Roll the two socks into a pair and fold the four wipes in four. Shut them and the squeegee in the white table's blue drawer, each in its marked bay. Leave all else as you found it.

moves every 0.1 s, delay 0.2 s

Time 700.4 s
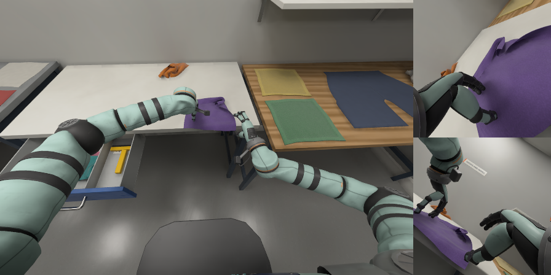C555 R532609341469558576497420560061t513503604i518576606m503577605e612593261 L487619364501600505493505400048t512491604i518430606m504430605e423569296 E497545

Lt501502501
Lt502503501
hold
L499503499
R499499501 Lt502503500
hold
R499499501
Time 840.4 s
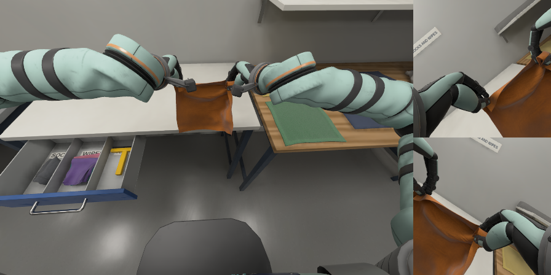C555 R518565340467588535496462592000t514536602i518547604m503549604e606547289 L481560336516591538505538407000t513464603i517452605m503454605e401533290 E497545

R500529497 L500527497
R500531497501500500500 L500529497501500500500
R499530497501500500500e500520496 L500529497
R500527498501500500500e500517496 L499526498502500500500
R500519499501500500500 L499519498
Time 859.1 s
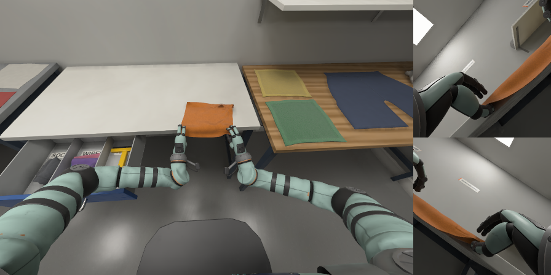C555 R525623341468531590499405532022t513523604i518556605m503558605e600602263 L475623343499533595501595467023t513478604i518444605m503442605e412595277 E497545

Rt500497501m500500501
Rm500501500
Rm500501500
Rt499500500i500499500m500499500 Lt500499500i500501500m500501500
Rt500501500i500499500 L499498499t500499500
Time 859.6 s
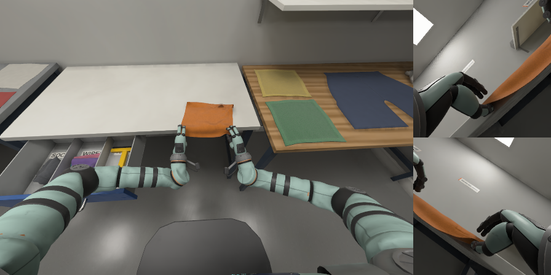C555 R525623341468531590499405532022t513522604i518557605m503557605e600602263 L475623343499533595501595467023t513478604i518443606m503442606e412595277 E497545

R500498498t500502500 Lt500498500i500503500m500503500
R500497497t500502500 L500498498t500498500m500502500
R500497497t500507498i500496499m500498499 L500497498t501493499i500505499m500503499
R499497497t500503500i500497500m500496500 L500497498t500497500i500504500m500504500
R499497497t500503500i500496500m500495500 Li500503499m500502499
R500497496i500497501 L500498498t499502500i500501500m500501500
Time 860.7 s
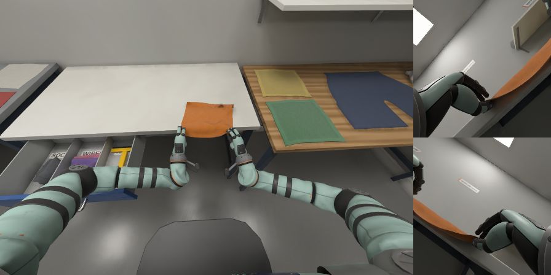C555 R525621339468531590499405532007t513529604i518549605m503548605e601602262 L475622342499533595501595467008t513472604i518452605m504451605e412595277 E497545

Rt500504501i500494500m500495500 Lt500496500i500505500m500505500
Rt500504500i500494499m500494500 Lt500496500i500505499m500505500
Rt500505500i500494498m500494500 Lt500496500i500506499m500505500
Rt500507499m500495499 Lt500495500m500505500
Rt500510497i499494497m501496497 Lt500494499
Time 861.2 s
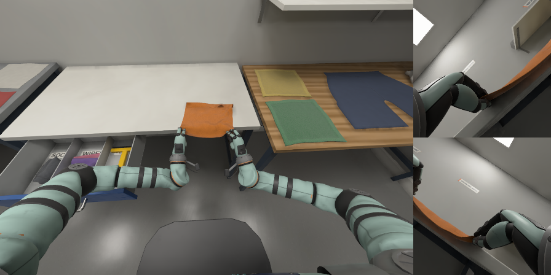C555 R526621338468531590499405532000t513531605i518543606m503542607e602602262 L475621341499533595501595467000t513468605i518457606m503458606e412594278 E497545

Rt501517494i498490496m501495496 Lt500492497i499505498m500503498
Rt501521491i498487494m501494496 Lt501485495i498509496m501505497
Lt502479492i498513494m501507496
Rt502519492
hold
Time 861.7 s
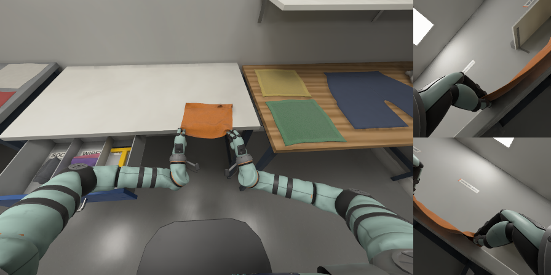C555 R526621338468531590499405532000t513534605i518540605m504540605e602602262 L475621341499533595501595467000t513469605i517459605m504461605e412594278 E497545

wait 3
Rt501518493
Rt501513495i498493497m500497498
Rt500504498i499500499m499503499
Rt500498500i500506501m499507500
Rt500497500i499507500m499507500
Rt500497500i499505500m500506501
Rm500502500
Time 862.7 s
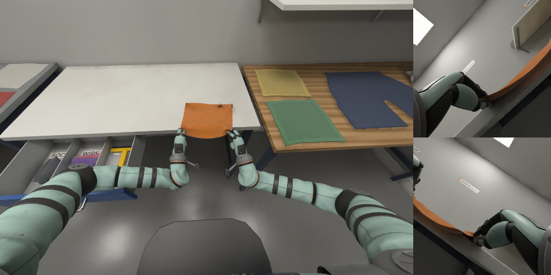C555 R526621338468531590499405532000t512534605i518543605m504543605e602602262 L475621341499533595501595467000t513468605i517460605m505462605e412594278 E497545

Rt500499500i500501500
Rt500498500i500502500m500502500
R500498500
R500498501t500497500i500502500m500503500
Rt500496500i500503500m500503500
R499498500t500498500i500502500
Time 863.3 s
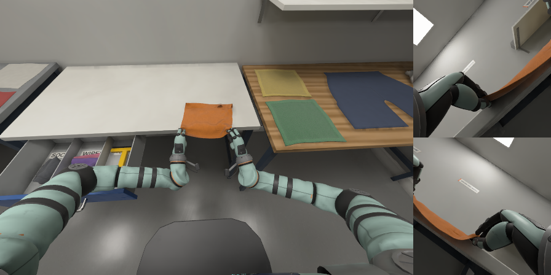C555 R526621338468531590499405532006t513530605i518549605m503549605e602602262 L475621341499533595501595467000t513468605i517460605m505462605e412594278 E497545

R499498500t500496500i500504500m500504500
R500498501t500498500i500502500m500502500
Rt500495500i500505500m500505500
R500498500t500498500i500502500m500502500
R499498500t500495500i500505500m500504500
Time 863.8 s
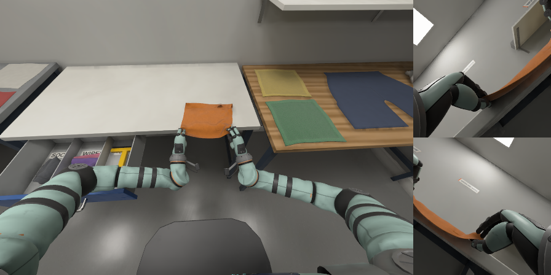C555 R525621339468531590499405532015t512526605i518553605m503553605e602602262 L475621341499533595501595467000t513468605i517460605m505462605e412594278 E497545

Ri500503500m500503500
hold
hold
hold
hold
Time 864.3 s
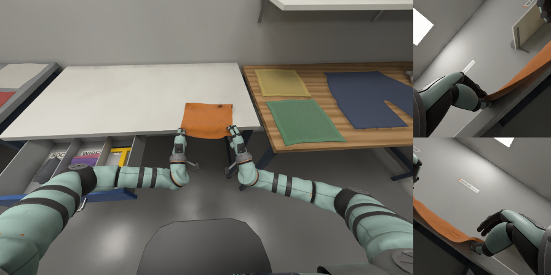C555 R525621339468531590499405532026t512520605i518558605m503559605e601602262 L475621341499533595501595467000t513468605i517460605m505462605e412594278 E497545

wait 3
R500499502
R500499505
R500499506
R500500506
hold
hold
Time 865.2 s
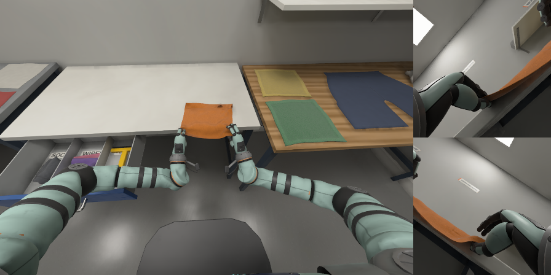C555 R526621342468531590499405532026t512520605i518558605m503559605e601602263 L475621341499533595501595467000t513468605i517460605m505462605e412594278 E497545

R500498499
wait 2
Rt501502500
Ri500499500m500499500
Rt500504500i500498500m500497500
Ri500499500m500499500
Rt500508498i500496499m500498499
Rt500501500i500499500m500499500
Rt501505499i500497500m500498500
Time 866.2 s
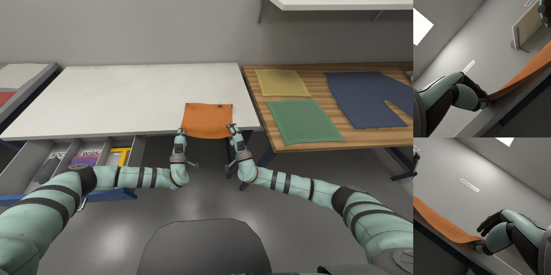C555 R526621342468531590499405532021t513523605i518557605m503557605e600602264 L475621341499533595501595467000t513468605i517460605m505462605e412594278 E497545

Rt500499501i500500501
Rt500499500m501500500 Lt502479492
R499498500t500505499i500496499m500498500
Rt500500501i500497500
R500498499t500502500i500497500m500499500
Rt501507498i500495499m500497499
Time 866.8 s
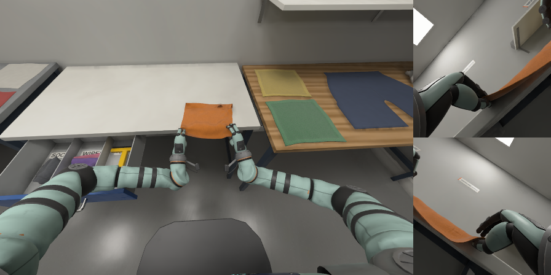C555 R525621343468531590499405532013t513529604i518553605m504554605e600602264 L475621341499533595501595467000t513468605i517459605m505462605e412594278 E497545

Rt500501500i500497500m500496500
Rt500503499i500498499m500499500
Rt499497501i500500501m500500501
Rt500499500i500499500
Rt500504499i500496499m500498499
Rt500501501i500498500m500495500
Rt500502499i500498499m500498499
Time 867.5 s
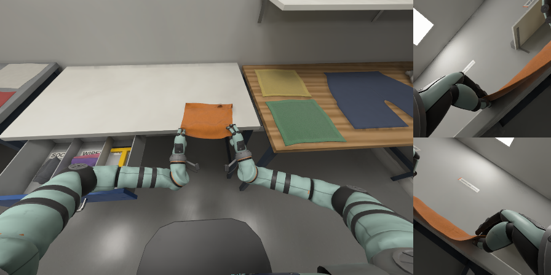C555 R526621343468531590499405532007t513530604i518549605m504552605e600602264 L475621341499533595501595467000t513468605i517459605m505462605e412594278 E497545

Rt500498501i500500501m500499501
Rt500501500i500499500m500499500
Rt501507498i500496499m500497499
Rt501514495i500492497m500495498
Rt500499501i500499501m500498501
R500498500t499496501i500501501m500497501
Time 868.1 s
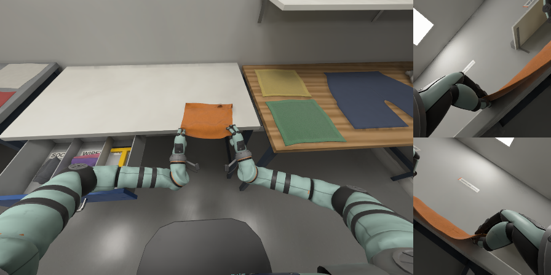C555 R526621343468531590499405532000t513534604i518545605m504547605e600602264 L475621341499533595501595467000t513468605i517459605m505462605e412594278 E497545

Rm500496501
Rm500495500
Ri500501500m500494500
Rt501505499i500495499m500499499
Rt502511497i499491497m500498498
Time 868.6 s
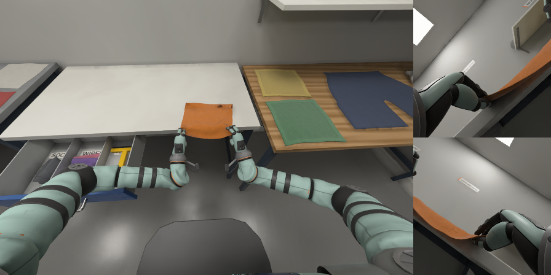C555 R526621343468531590499405532000t512532604i518546606m503542606e600602264 L475621341499533595501595467000t513468605i517459605m505462605e412594278 E497545

Rt502517494i499488495m501496497
hold
Ri499490496
Rm500495497
hold
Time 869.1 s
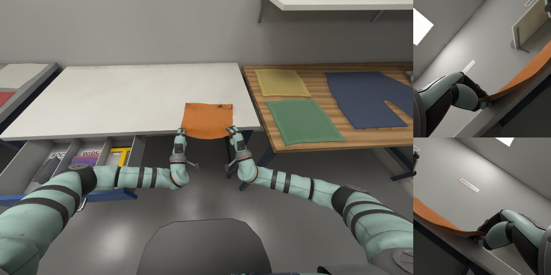C555 R526621343468531590499405532000t513535604i518542605m504541605e600602264 L475621341499533595501595467000t513468605i517459605m505462606e412594278 E497545

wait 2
R500491502496500500500 L500491502497501499500
R500483505493500500500 L500483505493502498500
R501476508489500499500e511482510 L500476507489502498500
R501471510486500499500e513477514 L499471508486503498500
R501468511485499499500e512475515 L500469509485503498500
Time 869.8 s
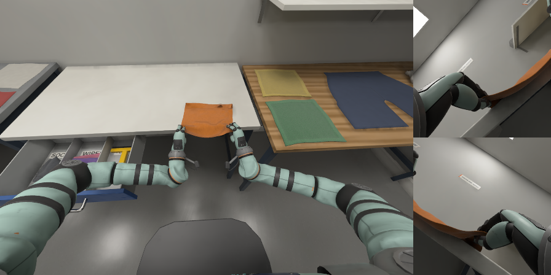C555 R526617345468538587499408539000t513534604i518542605m504540605e602600265 L475617343501540592502592460000t513468605i517459605m505462606e410591279 E497545

R501468511485499500500e510474516 L501468510485502498500e490469512
R502468510485499500500e509471517 L501467509485502497500e491468511
R502468508485499499500e508468517 L501467507486502497500e492469509
R502466505486500499500e507467517 L501466505487501498500e494471508
R502466502487500500500e506466515 L501465502487501498500e495471507
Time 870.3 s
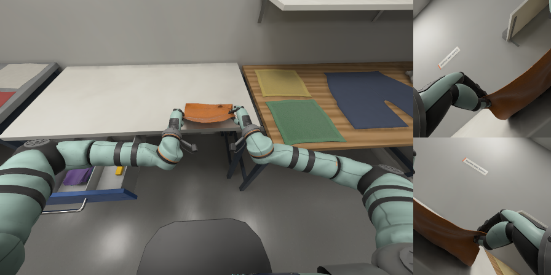C555 R527601350467561572497423564000t513535604i518542605m504541605e609585273 L476601348507564577503577436000t513468605i517459605m505462606e402575285 E497545

R502465501488500500500e505466513 L501465500488501498500e496472506
R502464500489500500500e504465511 L501464500489501498500e498472505
R502463499490500500500e503465510 L502463500490501498500e499472505
R502463500490500500500e502464509 L502462500490501499500e500471505
R502462500489499500500 L501461501490500499500e501471504
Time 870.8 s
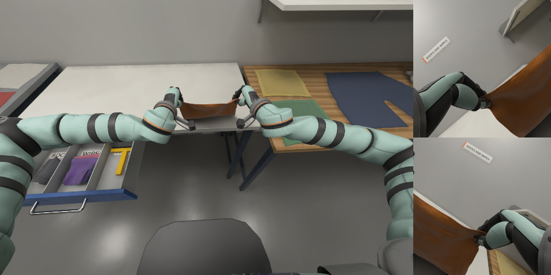C555 R528583352467576557496439579000t513535604i518542605m504541605e612567280 L477583349511579560504560420000t513467605i517459605m505462606e400559288 E497545

R502460500489499500500 L501461501490500498500e503470503
R502459499490500500500 L501460500490501498500e504471502
R502461499490500499500 L501460499490501498500e503472501
R501468499492500500500 L501467499492501498500e505478501
R500477499494500500500 L501477499495500499500e505485501
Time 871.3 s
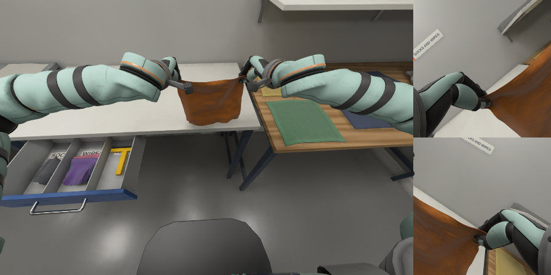C555 R529562352467585541496456590000t513535604i518542605m504541605e613546283 L478562349514589544505544410000t513467605i517459605m505462606e400543290 E497545

R500487499 L500488499498500500500
L500496499
hold
hold
hold
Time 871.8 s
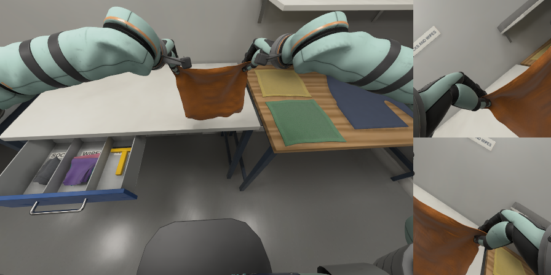C555 R530555351468588534495462593000t513535604i518543605m504541605e612538284 L479555349515591538504538407000t513467605i517459605m505461606e401535290 E497545

hold
hold
R499499499 L499499498
hold
hold
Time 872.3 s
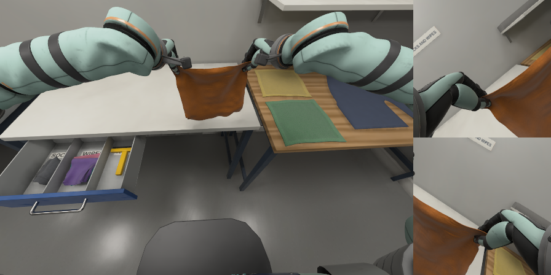C555 R530555351468588534496462592000t513535604i518543605m504541605e612538284 L479555349515591538504538408000t513467605i517459605m505461606e401535290 E497545

R500499498
hold
hold
hold
hold
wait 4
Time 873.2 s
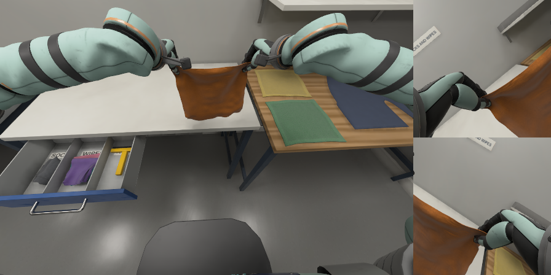C555 R530555351468588534496462593000t513535604i518543605m504541605e612538284 L478555349515591538505538408000t513467605i517459605m505461606e401535290 E497545

hold
R500499492 L501499491
R501501484 L502501483
R502503476 L502503476
R502505472 L502505472
R502507473 L502507473
R502508477 L502509477
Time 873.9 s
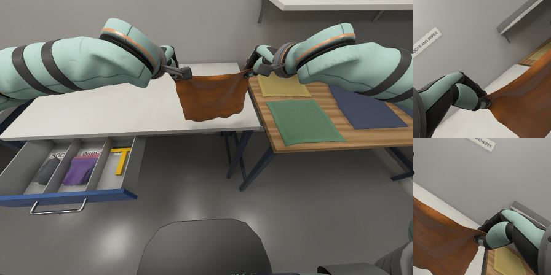C555 R530557344468588535496462592000t513535604i518543605m504541605e614538281 L479556341515591538505538408000t513467605i517459605m505461606e400535289 E497545

R501510483 L502510483
R501512489 L501512489
R500515493 L500515493
R499519495 L500519495
R499523497501500500500 L500524496501500500500
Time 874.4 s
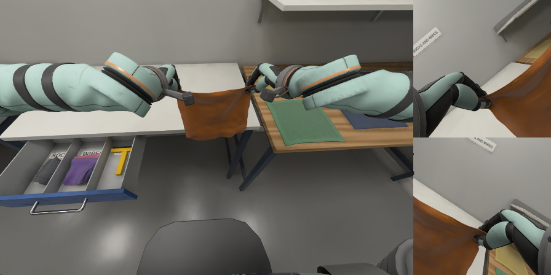C555 R531563335468588535496462592000t513535604i518543605m504541605e618539277 L480563332515591538505538408000t513467605i517459605m505461606e400536289 E497545

R500527497 L500527497
R500529497501500500500 L500528497501500500500
R499528497 L500529497e500519500
R500526498501500500500 L499526498501500500500
R500522498 L499521498
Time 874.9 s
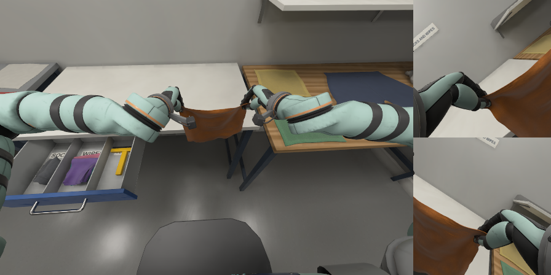C555 R531578333467587536496461592000t513535604i518543605m504541605e619548276 L480577331515591540505539408000t513467605i517459605m505461606e400546290 E497545

R499515499 L500515499
R499509502 L500509502
R499505511 L499505511
R499503520499500500500 L498503520499500500500
R498501526498500500500 L498501526498500500500
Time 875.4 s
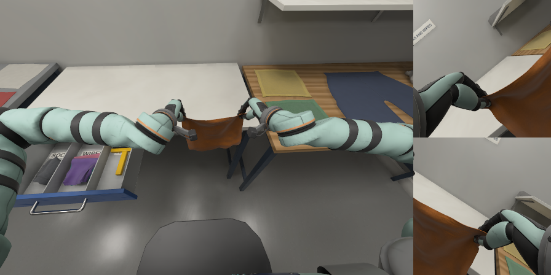C555 R531588334467587536496460592000t513535604i518543605m504541605e618556276 L480587332515590540505540408000t513467605i517459605m505461606e400553290 E497545

R498500528e490498512 L497500528e502495502
R498498527 L498498526499500499500e504494503
R498496524500500500500 L498496524
R498495522 L498495522
R498495522 L498495522
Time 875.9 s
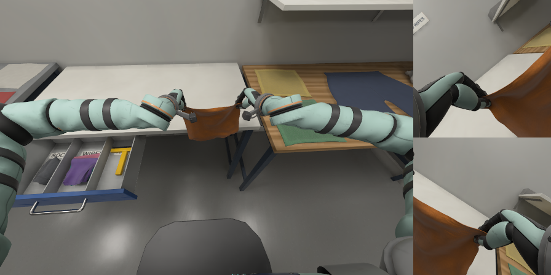C555 R530589349467588534496462593000t513535604i518543605m504541605e614556281 L480588346516591537505537407000t513467605i517459605m505461606e401551290 E497545

R499496522 L498497522
R499498522 L498499522
R498501522 L498502522
R498504522 L498504522e509501505
R499507521 L499507521e509502505
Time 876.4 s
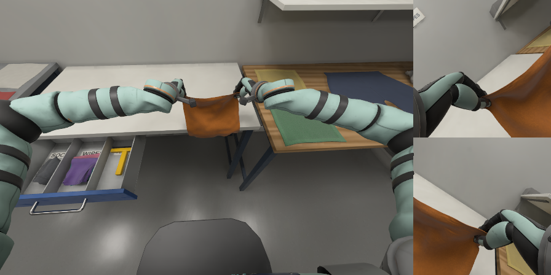C555 R530588362467588534495463593000t513535604i518543605m504541605e610556286 L479588359516591537505537407000t513467605i517459605m505461606e403551292 E497545

R499508520 L499508520e510505505
R499510520 L498510519e510507504
R498511519 L498512519
R498510519 L498511519
R498508519 L498508519
